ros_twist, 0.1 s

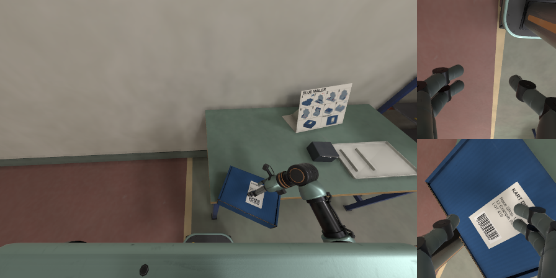R 344 -223 942, 8 40 -91, 53 -79 -30, 72, tips 0 -45 146, 12 44 146, -12 44 147. L -144 287 702, -24 0 -97, 0 -100 0, 60, tips 0 39 145, 12 -38 147, -12 -38 147. Base. Head 0 52. Camera 126 0 1596, 62 0 -78, 0 -100 0

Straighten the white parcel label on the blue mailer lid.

right_twist: {linear: {x: -0.090, y: 0.070, z: 0.020}, angular: {x: 0.43, y: 0.23, z: -1.45}}
right_gripper: {position: 0.072}
right_thumb: {thumb_x: 0.000, thumb_y: 0.000, thumb_z: 0.000}
right_index: {index_x: 0.000, index_y: 0.000, index_z: 0.000}
right_middle: {middle_x: 0.000, middle_y: 0.000, middle_z: 0.000}
left_twist: {linear: {x: 0.000, y: 0.000, z: 0.000}, angular: {x: 0.00, y: 0.00, z: 0.00}}
left_gripper: {position: 0.060}
left_thumb: {thumb_x: 0.000, thumb_y: 0.000, thumb_z: 0.000}
left_index: {index_x: 0.000, index_y: 0.000, index_z: 0.000}
left_middle: {middle_x: 0.000, middle_y: 0.000, middle_z: 0.000}
cmd_vel: {linear: {x: 0.000, y: 0.000}, angular: {z: 0.00}}
head: {pan: 0.00, tilt: 0.00}
